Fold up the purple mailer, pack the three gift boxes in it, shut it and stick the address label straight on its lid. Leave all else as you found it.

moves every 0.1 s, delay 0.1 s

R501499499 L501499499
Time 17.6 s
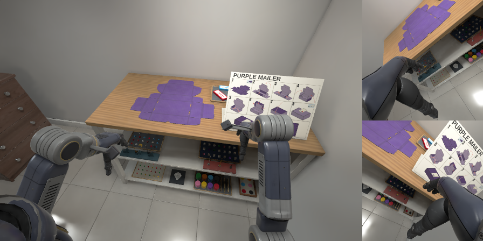C543 R559617343500600500520500598096t515488623i521606624m504606625r487607622l472604602e559624266 L446616327500600500480500402096t515512623i521394624m504394625r487393622l472396602e407617255 E512543

B502502500
B506507501
B512515501
L498501501 B519523502
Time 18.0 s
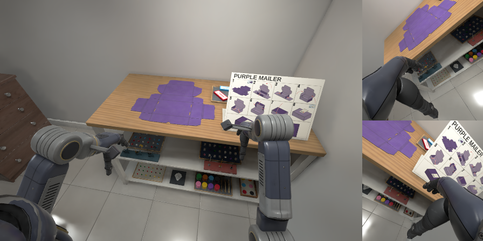C543 R559617343500600500520500598096t515488623i521606624m504606625r487607622l472604602e559624267 L446616328500600500480500402096t515512623i521394624m504394625r487393622l472396602e406617256 E512543

B525529502
B529535503
B533541503
B537545504
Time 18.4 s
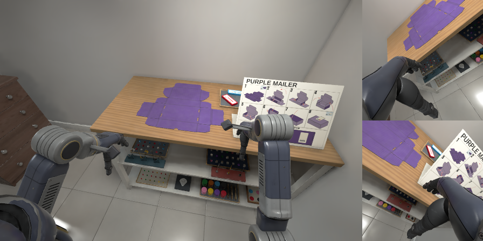C543 R559617343500600500520500598096t515488623i521606624m504606625r487607622l472604602e561624264 L446616328500600500480500402096t515512623i521394624m504394625r487393622l472396602e408617254 E512543

B540548504
R499500499 B542551504
B543552504
B544552504
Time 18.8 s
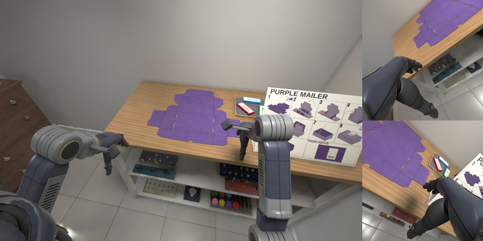C543 R559617343500600500520500598096t515488623i521606624m504606625r487607622l472604602e562624264 L446616328500600500480500402096t515512623i521394624m504394625r487393622l472396602e409617253 E512543

B543552504
B541550504
B539547504
R501499498 B536543504
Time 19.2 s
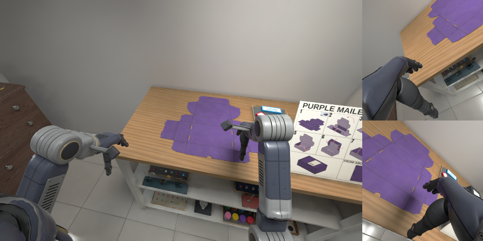C543 R559617343500600500520500598096t515488623i521606624m504606625r487607622l472604602e562624263 L446616327500600500480500402096t515512623i521394624m504394625r487393622l472396602e409617253 E512543

B531538503
B526532502
B522526502
B516519502
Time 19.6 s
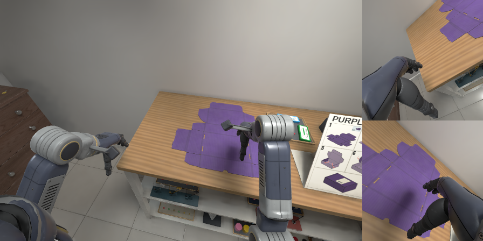C543 R559617342501600500520500598096t515488623i521606624m504606625r487607622l472604602e561624264 L446616327500600500480500402096t515512623i521394624m504394625r487393622l472396602e408617253 E512543

B510512501
hold
hold
hold
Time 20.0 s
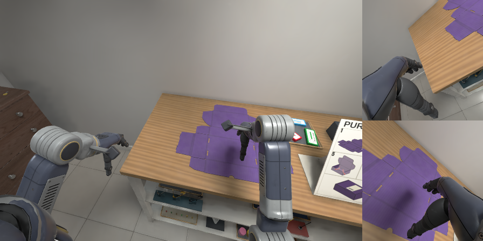C543 R560617342500600500520500598096t515488623i521606624m504606625r487607622l472604602e560624265 L446616327500600500480500402096t515512623i521394624m504394625r487393622l472396602e407617255 E512543

B500500500 E491501
E468504
E439508
E417510
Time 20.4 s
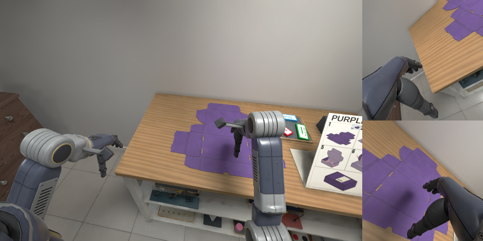C544 R551617347500600500513500599096t515488623i521606624m504606625r487607622l472604602e557623270 L439616323500600500487500401096t515512623i521394624m504394625r487393622l472396602e405617249 E508544

E415510
E436508
hold
hold
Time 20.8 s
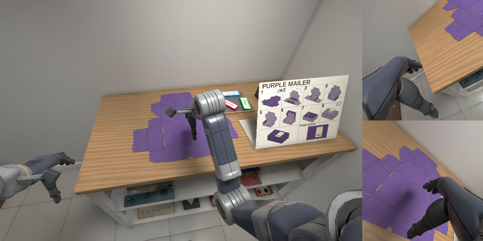C546 R509616357500600500480500598096t515488623i521606624m504606625r487607622l472604602e540623286 L411615298500600500520500402096t515512623i521394624m504394625r487393622l472396602e403616217 E489546

hold
hold
hold
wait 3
L501498501500502500500
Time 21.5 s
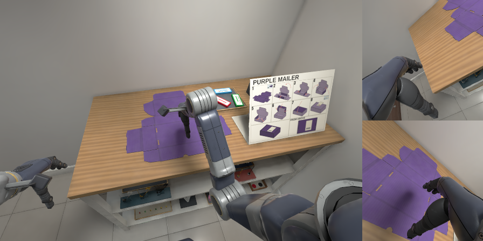C546 R506616357500600500477500597096t515488623i521606624m504606625r487607622l472604602e538622287 L409615295500600500523500403096t515512623i521394624m504394625r487393622l472396602e403616214 E487546

L500495504501505501500e488490500
L500492508501508501500e480483499
L500490510501509501500e476478500
L501487512501511501500e474473501
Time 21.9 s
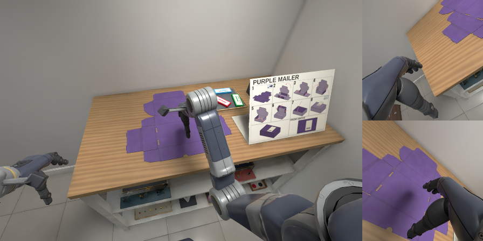C546 R506616357500600500477500597096t515488623i521606624m504606625r487607622l472604602e538622288 L409613298499600500514501401096t515512623i521394624m504394625r487393622l472396602e399612214 E487546

L502484513502512501500e472467502
L503481514502512500500e472463503
L504478515502512499500e474461504
L505476515503511499500e478460505
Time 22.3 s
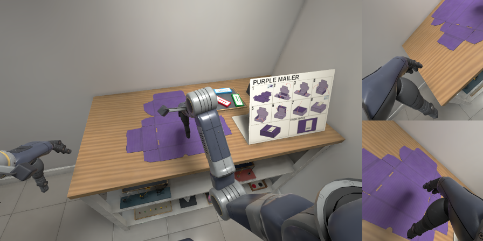C546 R506616357500600500477500597096t515488623i521606624m504606625r487607622l472604602e538622287 L409606305499600503496503400096t515512623i521394624m504394625r487393622l472396602e387598215 E487546

L506476513503509499500e482463506
L506478511503507499500e486466505
L506480510503506499500e489471503
L506484507502505499500e493478504
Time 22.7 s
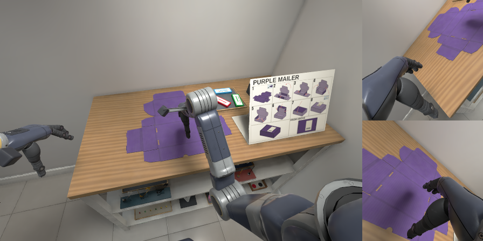C546 R506616357500600500477500597096t515488623i521606624m504606625r487607622l472604602e538622287 L411596311500600507483507402096t515512623i521394624m504394625r487393622l472396602e378581217 E487546

L504490504e496487503
L502495501501501499500e499495501
hold
hold
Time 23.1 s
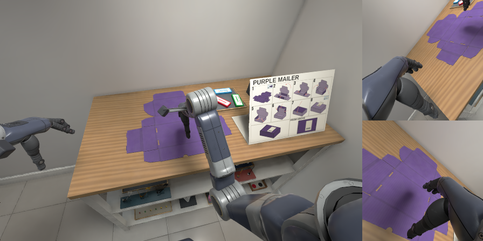C546 R506616357500600500477500597096t515488623i521606624m504606625r487607622l472604602e538622287 L413592312502600508479508403096t515512623i521394624m504394625r487393622l472396602e376574218 E487546

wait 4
L502499499
hold
hold
hold
R501498500
R500493503502501501500
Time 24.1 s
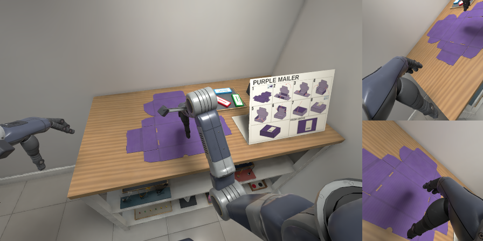C546 R506616357500600500477500597096t515488623i521606624m504606625r487607622l472604602e538622287 L413592312502600508479508403096t515512623i521394624m504394625r487393622l472396602e376574218 E487546

R499485507506502502500e502497507
R497475512509503504500e506494512
R496466515512504505500e507491517
R496458518516504506500e509489519
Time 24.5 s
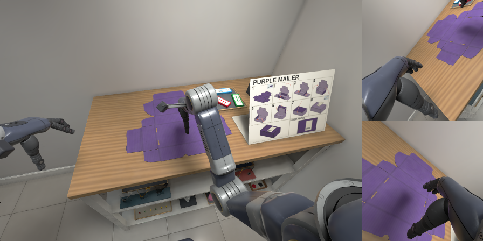C546 R504610360497600508480492598096t515488623i521606624m504606625r487607622l472604602e539621290 L413592312502600508479508403096t515512623i521394624m504394625r487393622l472396602e376574218 E487546

R496450518518504506500e513486522
R496443517520504507500e516482525
R495439515522504508500e521480526
R494438510524502508500e525477526
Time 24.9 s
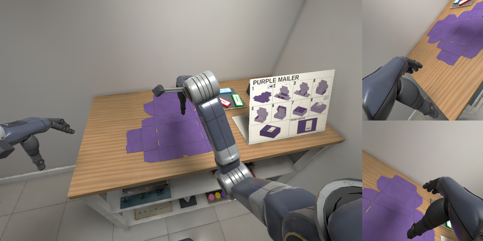C546 R502588369490594534488465593096t515488623i521606624m504606625r487607622l472604602e544614300 L413592312502600508479508403096t515512623i521394624m504394625r487393622l472396602e376575217 E487546

R494439505524500508500e530474525
R492442500523498507500e533471523
R491450496522497505500e537468519
R490460492520495503500e540466515
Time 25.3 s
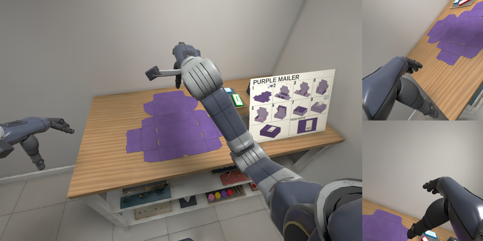C546 R498561374481574564495434575096t515488623i521606624m504606625r487607622l472604602e556602312 L413592312502600508479508403096t515512623i521394624m504394625r487393622l472396602e376574217 E487546

R490472490517493501500e542464511
R491485489514492499500e542463506
R493498490510492497500e542463501
R496509492507492496500e540463496
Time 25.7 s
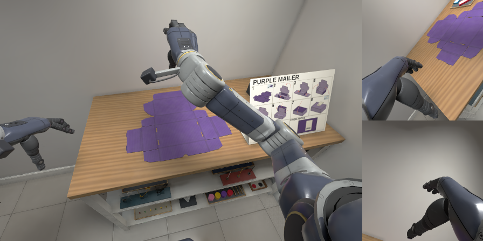C546 R493547371473555579490417554096t515488623i521606624m504606625r487607622l472604602e574587317 L413592312502600508479509403096t515512623i521394624m504394625r487393622l472396602e376574218 E487546

R501518494503493495500e537464492
R505525495500494494500e532464490
R509529497497495494500e529468488
R513530498496497494500e526472487
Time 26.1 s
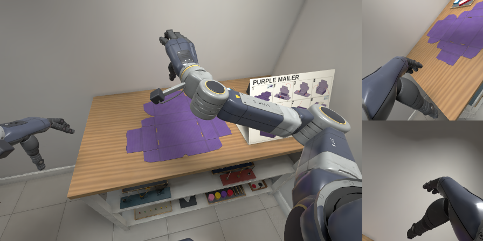C546 R492555368469552580478415547096t515488623i521606624m504606625r487607622l472604602e591571314 L413592312502600508479508403096t515512623i521394624m504394625r487393622l472396602e376574218 E487546

R515528499495498495500e521476487 L501499499
R514525499495499496500e517480489
R513520498495499497500e512482491
R510514498496500498500e508488494
